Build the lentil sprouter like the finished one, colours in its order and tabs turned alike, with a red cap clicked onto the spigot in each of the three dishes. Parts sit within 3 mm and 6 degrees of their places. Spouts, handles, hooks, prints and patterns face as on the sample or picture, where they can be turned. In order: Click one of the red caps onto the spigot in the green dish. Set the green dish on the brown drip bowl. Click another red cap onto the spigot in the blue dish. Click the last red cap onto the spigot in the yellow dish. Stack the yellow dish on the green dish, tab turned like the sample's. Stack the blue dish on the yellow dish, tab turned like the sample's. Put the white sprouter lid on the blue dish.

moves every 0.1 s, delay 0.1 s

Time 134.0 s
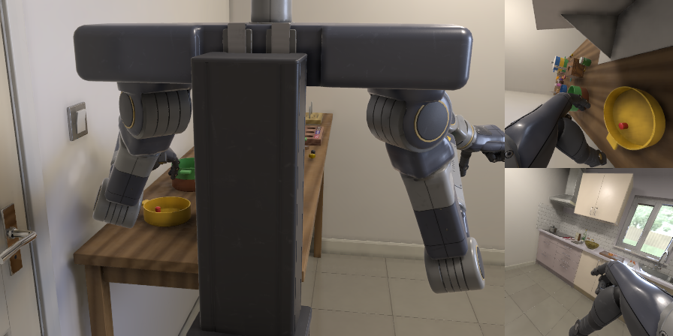C516 R633586555534582546590457510072t515487623i515606624m507544574r490540566l478539560e587610471 L431618629468588536425501433082t515501624i524406625m506401625r490460566l479461560e427599523

L510505487498530504500t500486500i500513500m500512500
L511505487498531505500t500487500i500512500m500512500
L511505486499531505500t500496500i500505500m500512500
L511505486499530505500t500498500i500505500m500511500
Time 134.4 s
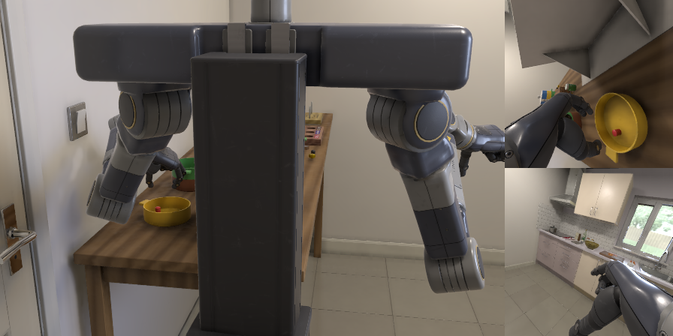C516 R632586555534582546590457510072t515487623i515606624m507544574r490540566l478539560e587610471 L436621624480587545404493472049t515483624i524423625m506416625r490460566l479461560e424596524

L510505487500530506500t500498500m500505500e492488508
L510505487501531505500m500503500
L509506487501531505500t500499500
L509506488502530505500t500495499i499503500m500504499r500500498l500499499
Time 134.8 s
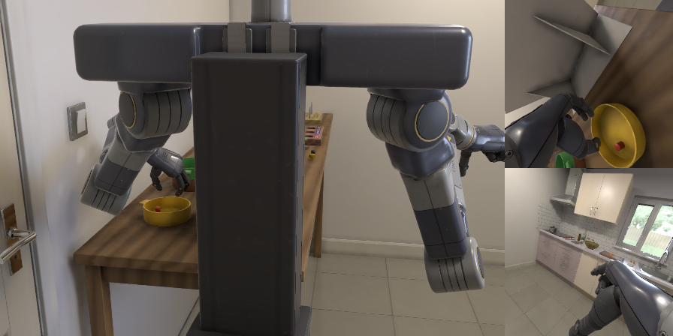C516 R632586555534582546590457510072t515487623i515606624m507544574r490540566l478539560e587610471 L441623619496586551403485518039t515481624i524427625m506426625r490460566l479461560e421592527

L509506489503530505500t500499500i499500500m500501500r500501500l500499500
L508506489503529504500t500495500i500502500m500502500r500500499l500500499
L506506491502525503500t500501501i500498501m500499501r500500501l500500501
L505505493502520503500i500499500
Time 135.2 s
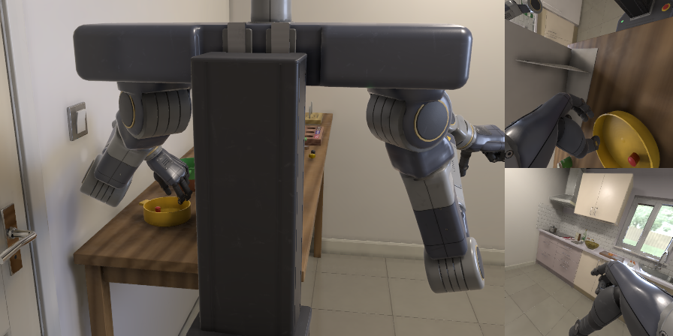C516 R632586555534582546590457510072t515487623i515606624m507544574r490540566l478539560e587610471 L445626614514584552422476558035t515478624i523429625m506428625r490460565l479461559e421588531

L503504495502514502500
L502502497502509501500
L501500498501505500500
hold
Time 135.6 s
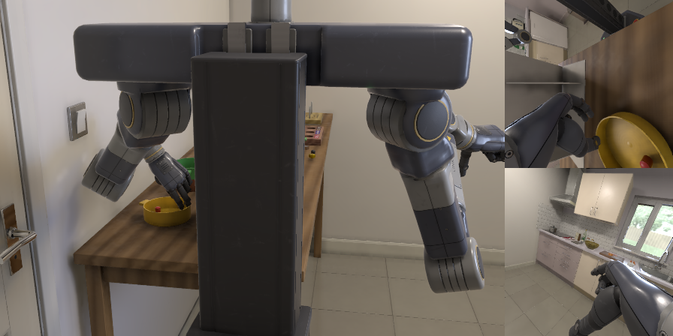C516 R632586555534582546590457510072t515487623i515606624m507544574r490540566l478539560e587610471 L447628612523583550439472574036t515479625i523428625m506428626r490460566l479461560e421586533

hold
hold
hold
L501508499t500494500i500504501m500506500
L501516500
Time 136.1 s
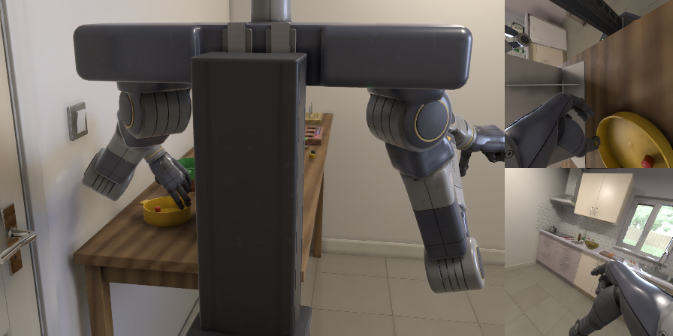C516 R632586555534582546590457510072t515487623i515606624m507544574r490540566l478539560e587610471 L447629612524583550440472575036t515478625i523428625m506428626r490460566l479461560e421586534

L501519500t500494500i500505500m500506500
L500518499t500495500i500507500m500506500
L500517499t500495500i500507500m500506500
L500514499t500495500i500506500m500506500
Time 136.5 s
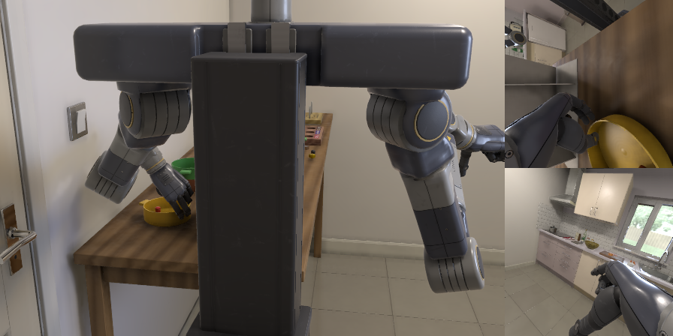C516 R632586555534582546590457510072t515487623i515606624m507544574r490540566l478539560e587610471 L448637612524583550439473575020t515471625i523435626m506436626r490460566l479461560e423587533

L501507499t500495499i500507499m500506499
Lt500495500i500507500m500506500
L500499498t500495500i500506500m500505500
Lt500496500m500505500
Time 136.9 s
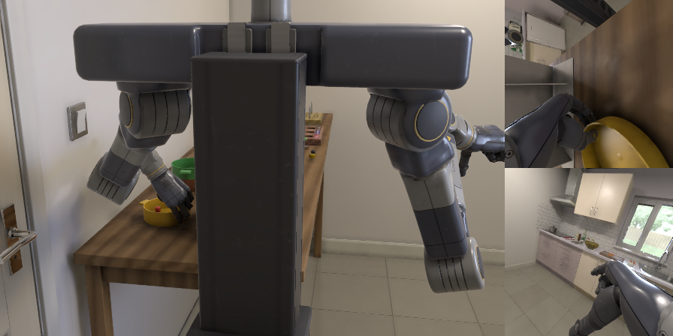C516 R632586555534582546590457510072t515487623i515606624m507544574r490540566l478539560e587610471 L448640612524583550440472575007t515465625i524443626m506444626r490460566l479461560e424588533

Lt500495500i500500499m500505500
Lt500498500i500501500m500502500
Lt500495499i500505499m500501499l500500499
Lt500491496i499507498m500503497r500500497l500500497
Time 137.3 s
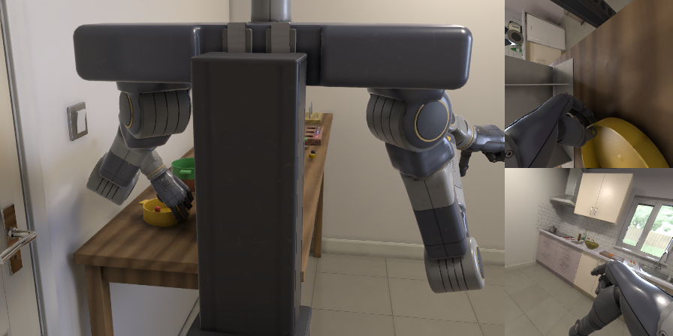C516 R632586555534582546590457510072t515487623i515606624m507544574r490540566l478539560e587610471 L448640612524583550440472575001t515462625i524444626m506447626r490460566l479461560e424588533

Lt501489495i498507497m500505496l501500497
Lm500504498r500500497
Lt501488496i499507497m500504498r500500497l501499498
Li499507498l500500498
Lr500500497l500500498
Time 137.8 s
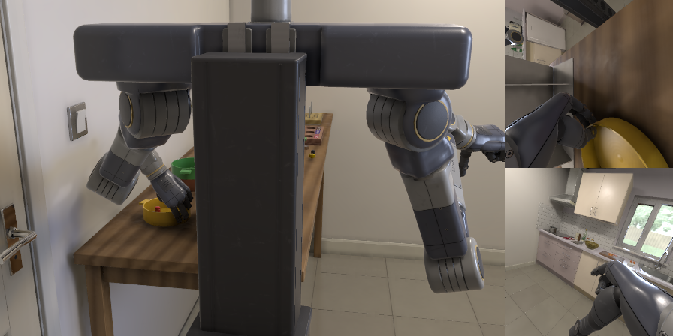C516 R632586555534582546590457510072t515487623i515606624m507544574r490540566l478539560e587610471 L448641612524583550440473575000t516461624i524446625m506448624r490460562l479460556e424588533

Lr500500497l500500498
L500497499
L500484499500499500500r500499497l500499498
L500471499500497500500
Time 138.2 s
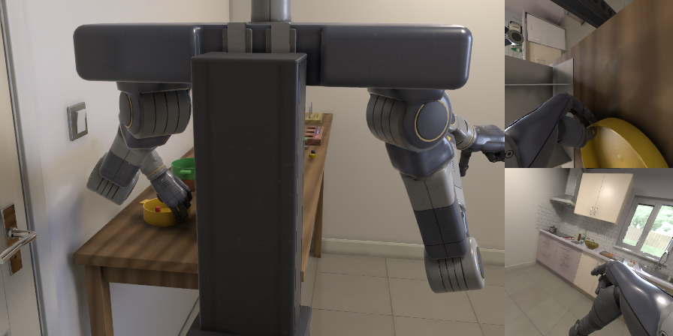C516 R632586555534582546590457510072t515487623i515606624m507544574r490540566l478539560e587610471 L448640612524583550440473575000t516461624i524446626m507448624r491460559l479460554e424588533

L501465498500487500500e492501493
L503462497500475500500t499488496i498509497m499503499r499499499l500499499e492508486
L504457497500470500500
L504452498501469500500
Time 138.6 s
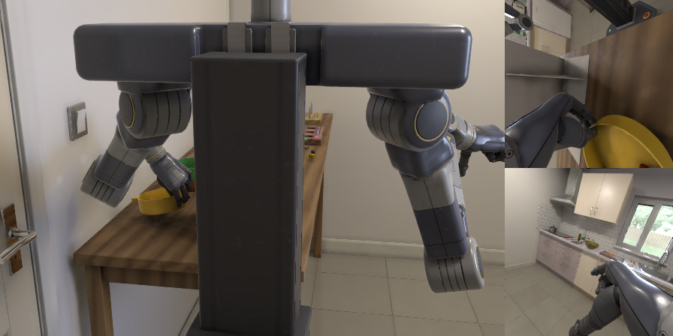C516 R632586555534582546590457510072t515487623i515606624m507544574r490540566l478539560e587610471 L448626612514584553426473561000t517462624i524445626m506449624r490459557l478459552e421589530

L504449499501468501500r500498499l500500499
L504449499500468501500
L504448499500468500500
L505449498500469500500t498487496m500501500
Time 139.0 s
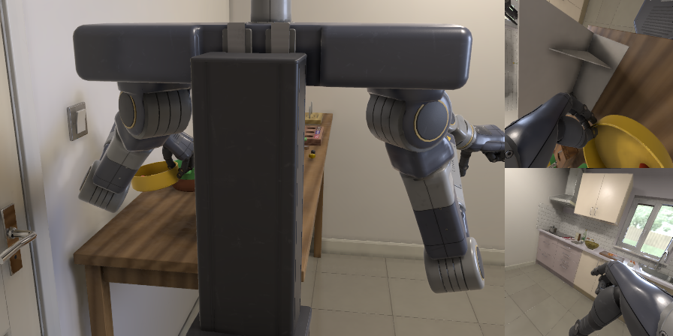C516 R632586555534582546590457510072t515487623i515606624m507544574r490540566l478539560e587610471 L448602612484584553405473514000t517462625i524445626m506450624r490457556l478458551e420590529

L505451498500469500500
L504453499500468501500
L504456499500468501500
L505458499500469500500
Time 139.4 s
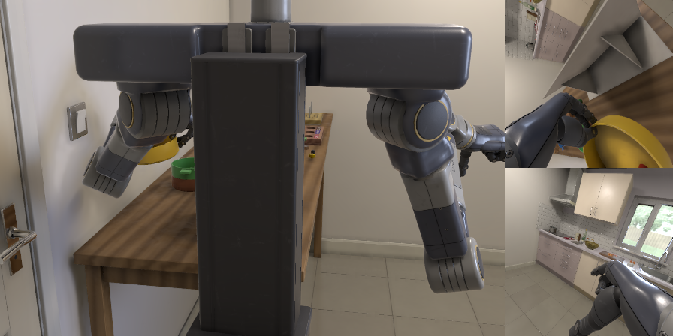C516 R632586555534582546590457510072t515487623i515606624m507544574r490540566l478539560e587610471 L449583611464584541407473474000t517462625i524445626m506449625r490457556l478458551e421584536

L504461500500469500500e507470524
L503463500500469501500e508468523
L503466499500469501500
L503468499500470500500
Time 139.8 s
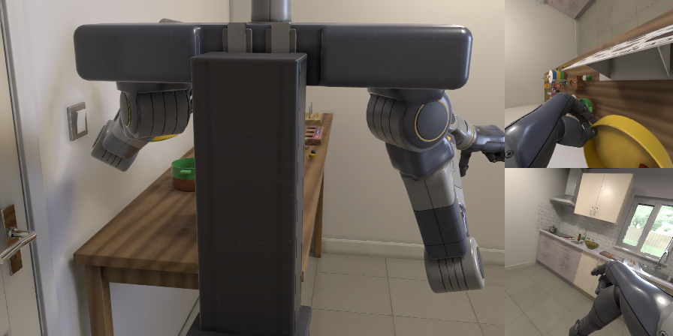C516 R632586555534582546590457510072t515487623i515606624m507544574r490540566l478539560e587610471 L450566611449584520430473434000t517462625i524445626m506449625r490457556l478458551e424571546

L503473500500473500500e512470516
L502479500500478501500e500467510
L501486499499485501500t497488495i498510496e493469505
L499491498499490500500e493476502
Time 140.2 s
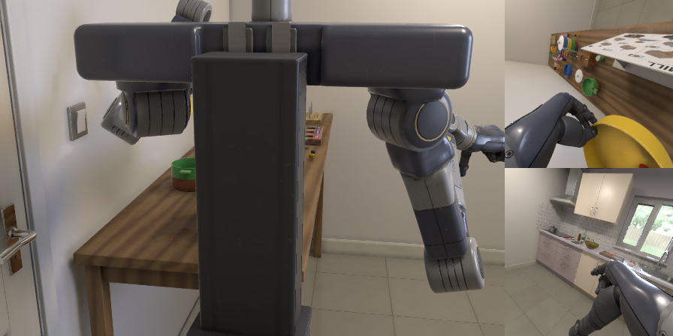C516 R633586555534582546590457510072t515487623i515606624m507544574r490540566l478539560e587610471 L451555611445583498462473411000t517462625i524445626m506449625r490457556l478458551e428557553

L499495498e497487501
hold
hold
L501499499m501500500
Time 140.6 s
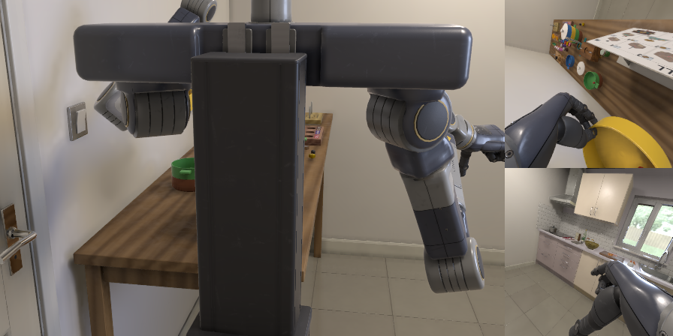C516 R632586555534582546590457510072t515487623i515606624m507544574r490540566l478539560e587610471 L451553610445584493470473409000t516462624i525446626m506449625r490457556l478458551e426551553

hold
B500498503
B501493509
B502488515
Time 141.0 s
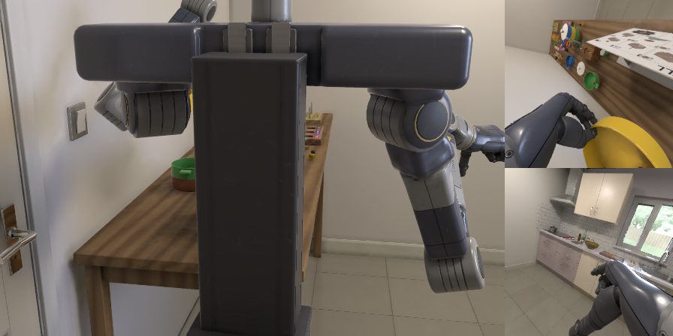C516 R632586555534582546590457510072t515487623i515606624m507544574r490540566l478539560e587610471 L451553610446584493470473409000t516462624i525446626m507449625r490457556l478458551e426551553

B503483521
B504479527
B504474533
B505470539
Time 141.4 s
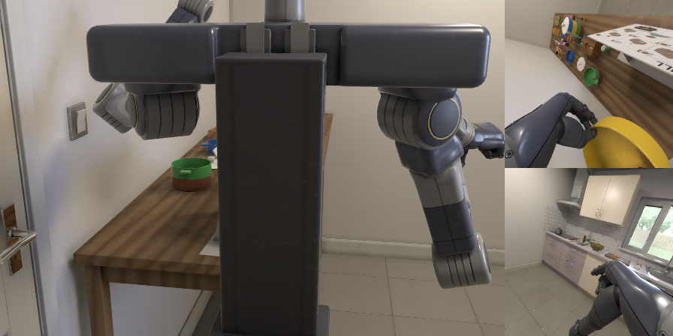C516 R633586564530582549589457517072t515487623i515606624m507544574r490540566l478539560e595610478 L447553606446584489477473407000t516462624i525446626m507449625r490457556l478458551e428552545

B506466545
B507462549
B508459554
B509455559
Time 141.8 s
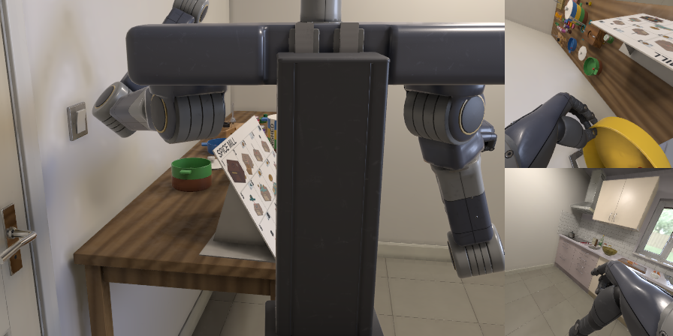C516 R632585579524582552586457527072t515487623i515606624m507544574r490540566l478539560e604610488 L443553597448584482489473404000t516462624i525446626m507449625r490457556l478458551e430552536

B510452563
B511449567
B512446570
B512443573
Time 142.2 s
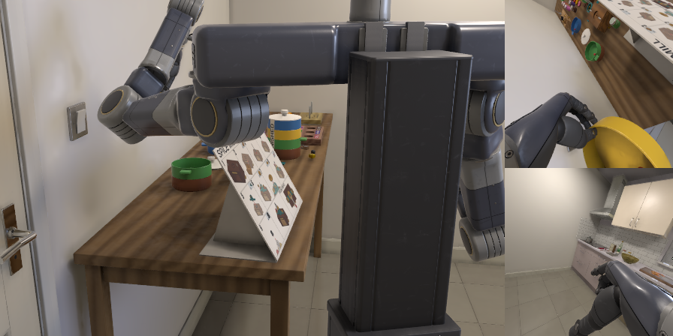C516 R627586602513582556579457544072t515487623i515606624m507544574r490540566l478539560e617610507 L438553583452584473507473404000t516462624i525446626m507449625r490457556l478458551e438552521

B512442576
B513440579
B514439581
B514438582
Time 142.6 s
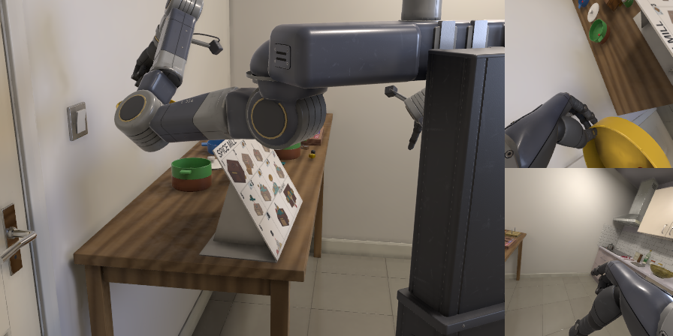C516 R614586631498582557565457563072t515487623i515606624m507544574r490540566l478539560e630610541 L437553563461584461532473409000t516462624i525446626m507449625r490457556l478458551e454552501

B514437582
L501499500499499500500t499487496 B514436583
L501498499 B514436583
B514437583
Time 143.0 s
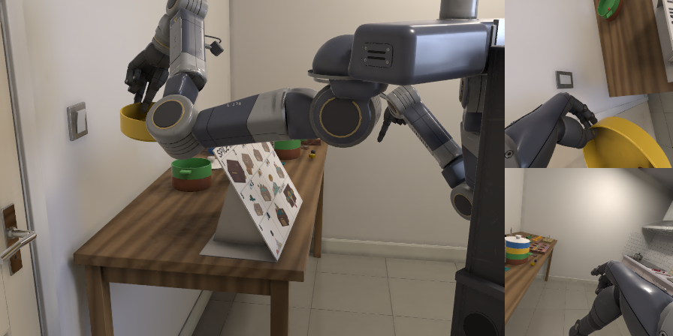C516 R597586653485582555549457576072t515487623i515606624m507544574r490540566l478539560e633610565 L439553547471584453552473419000t516462624i525446626m507448625r490457556l478458551e468551492

B514438582
B514439580
B513440578
B512442576
